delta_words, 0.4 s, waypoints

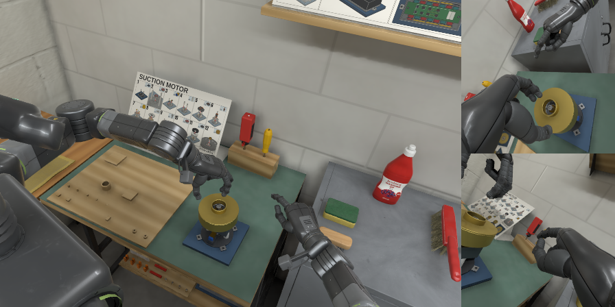R 192 715 580, -24 76 61, -16 -65 75, 0, tips 33 78 95, 29 110 121, 6 40 64, -10 37 58, -22 37 55. L -10 650 603, -1 100 3, -94 0 -33, 55, tips 15 -12 125, 24 -81 126, 6 -82 126, -10 -41 66, -21 -39 60. Base. Camera 868, 4 64 77, 100 -7 0

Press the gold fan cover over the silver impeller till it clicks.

R right 0t500500500i500500500m500499500r500500500l500500500 L left 45 up 41 near 24 tipaway 0 open 1t500501500i500500500m500500500r500500500l500500500 B500500500
